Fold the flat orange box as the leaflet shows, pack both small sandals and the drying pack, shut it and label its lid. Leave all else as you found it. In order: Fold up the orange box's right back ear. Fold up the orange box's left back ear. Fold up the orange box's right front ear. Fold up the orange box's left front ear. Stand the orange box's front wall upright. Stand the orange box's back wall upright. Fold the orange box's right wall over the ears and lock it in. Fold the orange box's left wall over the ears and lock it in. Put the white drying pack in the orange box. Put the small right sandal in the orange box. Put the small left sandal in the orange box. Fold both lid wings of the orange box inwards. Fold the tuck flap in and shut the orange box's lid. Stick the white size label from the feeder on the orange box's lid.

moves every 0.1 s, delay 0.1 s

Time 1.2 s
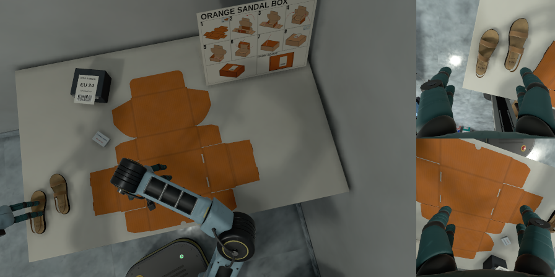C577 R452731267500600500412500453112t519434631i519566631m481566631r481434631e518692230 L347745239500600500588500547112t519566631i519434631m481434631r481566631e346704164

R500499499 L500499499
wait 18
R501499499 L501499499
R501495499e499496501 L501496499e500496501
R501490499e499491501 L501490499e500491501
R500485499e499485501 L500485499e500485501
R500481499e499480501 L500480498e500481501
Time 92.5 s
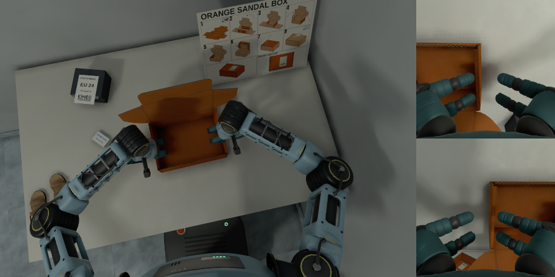C577 R517749310500600500403500475032t519476609i519524609m481523609r481476609e581698267 L449749293499600501403499476032t519524609i519476609m481476609r481524609e397706238

hold
hold
R500499498 L499500498500500499500
hold
R499499499
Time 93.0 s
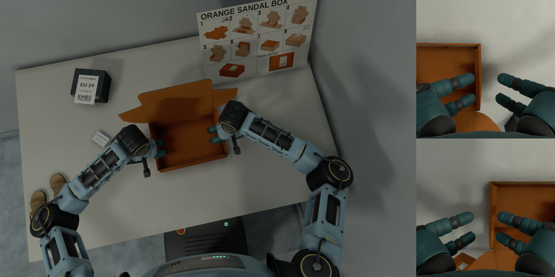C577 R517749310500600500403500475032t519476609i519524609m481523609r481476609e581698267 L449748292499600500403500476032t519524609i519476609m481476609r481524609e397706238

hold
hold
hold
Lt500501501i500499501m500499501r500501501
Lt500507509i500493509m500493509r500507509
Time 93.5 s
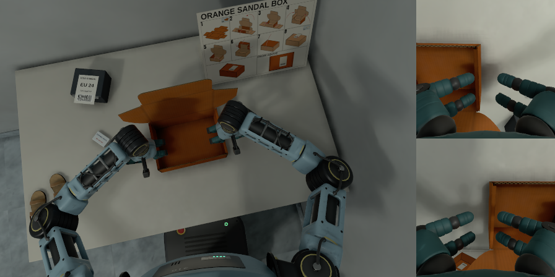C577 R516749310500600500403500475032t519476609i519524609m481523609r481476609e580698268 L448749292500600500403500476032t519524609i519476609m481476609r481524609e396706237

Lt500520518i500478519m500479519r500521519
Lt500533521i500465521m500466521r500535521
Lt500532514i500469515m500469515r500531515
Lt500520505i500475505m500475505r500525505
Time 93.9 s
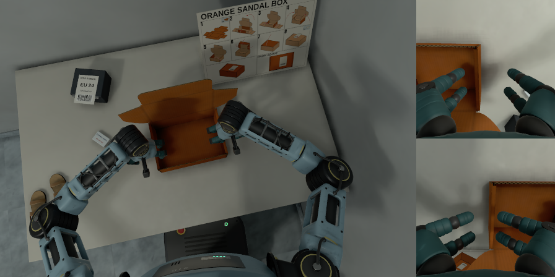C577 R516749310500600500403500475032t519476609i519524609m481523609r481476609e580698268 L448749292500600500403500476082t519550630i519452629m481452629r481548629e396706237

Lt500510500
hold
Li500498500m500498500
Rt500499501i500500501m500501501r500500501
Rt500493509i500507509m500508509r500493509
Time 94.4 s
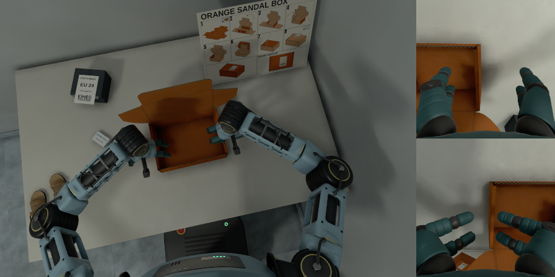C577 R516749310500600500403500475032t519476609i519524609m481523609r481476609e580698267 L448749292500600500403500476112t519566631i519434631m481434631r481566631e396706237

Rt500480518i500521519m500522519r500479519
Rt500467520i500535521m500535521r500466521
Rt500468513i500531515m500531515r500469515
Rt500480505i500525505m500524505r500475505
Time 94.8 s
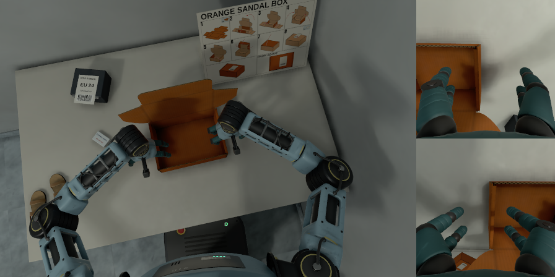C577 R516749310500600500403500475082t519450629i519548629m481548629r481452629e580698267 L448749292500600500403500476112t519566631i519434631m481434631r481566631e396706237

Rt500489500
Rm500506500
Rr500498500
R501495499500495500500t500509500i500491500m500490500r500510500 L495500497500498500500t500492500i500508500m500509500r500491500
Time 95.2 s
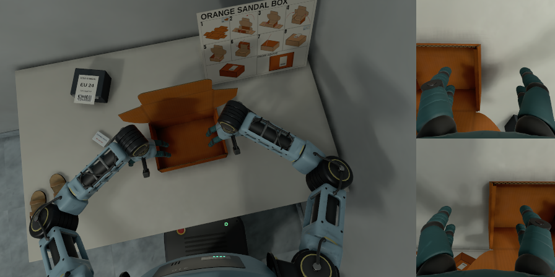C577 R516749310500600500403500475112t519434631i519566631m481565631r481434631e580698267 L448749292500600500403500476112t519566631i519434631m481434631r481566631e396706237

R504483501500480500500t500513500i500488500m500487500r500513500 L477500493500492500500t500488500i500512500m500512500r500487500
R507470502500465500500t500512500i500488500r500512500e507481506 L459500488500486500500t500489500i500511500m500512500r500488500
R509462503500455500500t500512500i500489500m500489500r500511500 L447499485500482500500t500490500i500511500m500511500r500488500
R509459503500452500500t500512500i500489500m500488500r500512500 L444499486500480500500t500496500i500507501m500508501r500492501
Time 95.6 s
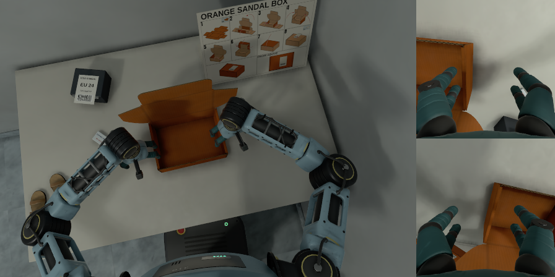C577 R518742310500600500413500450092t519447631i519555631m481554631r481446631e582695268 L439749290500600500406500466093t519554632i519445632m481446631r481554631e392705233

R509459504500451500500t500512500i500489500m500488500r500512500 L444500492500479500500t500500499i500500499m500501500r500499500
R510459504500451500500t500512500i500489500m500489500r500511500 L445502501500479501500t500497500i500503500m500503500r500498500
R510459504500451499500t500505500i500489500m500496500r500510500 L449504515499479501500i500503499
R509460505500451499500t500505500i500496500m500495500r500505500e502475506 L455505527500479501500t500487501i500519501m500518500r500481500
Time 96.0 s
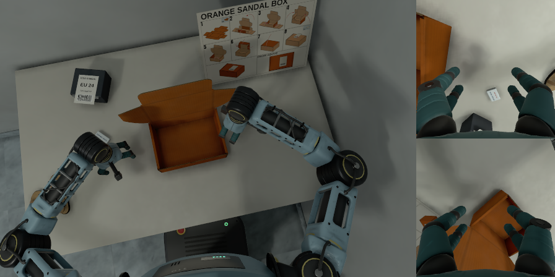C577 R521727312500600500457500409065t519461631i519543631m481541631r481459631e584687270 L419749288500600500418501443085t519550631i519449631m481450632r481550631e382700222

R508464508500451500500t500502500i500496500m500496500r500504500e501472506 L461506537500479500500t500500499i500500499m500500499r500500499
R505468515500455500500t500504500i500495500m500494500r500505500e495473508 L465506541500480501500t500501499i500499499m500498499r500502499
R499472528500469500500t500501500i500499500m500499500r500501500 L469506542500482501500
R493477542500483500500i500498500m500499500r500501500 L475505536501485501500i500497500r500504500
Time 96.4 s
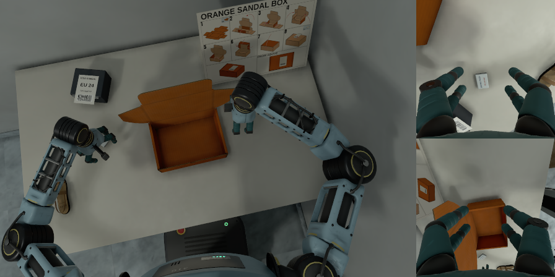C577 R523715316500600500514500401056t519465631i519537632m481537631r481464631e585678272 L405751301501600499435500424077t519547631i519454631m481454631r481546631e384700226

R487484552t500499500r500499500 L485503523501491501500
R485493553
R485507541
R488516526
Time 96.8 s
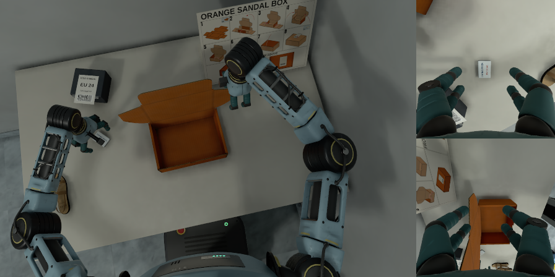C577 R520710332500600499523499403056t519464631i519536632m481537631r481464631e571672278 L399753309500600499444500417080t519548631i519452631m481452631r481548631e388700233

R493515512
hold
R500503500501500500500
R501501499
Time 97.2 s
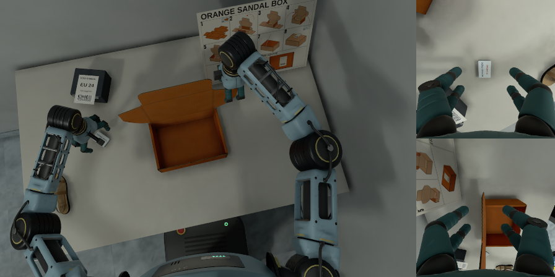C577 R516714339500600500523500403056t519464631i519536632m481537631r481464631e563672280 L399753309500600500444500417080t519548631i519452631m481452631r481548631e388700233

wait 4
L501499500
hold
R502500499
hold
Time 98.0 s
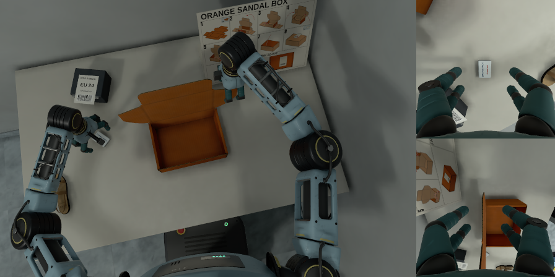C577 R516714339500600500523500403056t519464631i519536632m481537631r481464631e563672280 L399753309500600500444500417080t519548631i519452631m481452631r481548631e388700233

hold
R501499498
Lt500497500i500502500m500503500r500498500
L498510501500499500500t500494500i500504500m500506500r500495500
L493524505i500504500
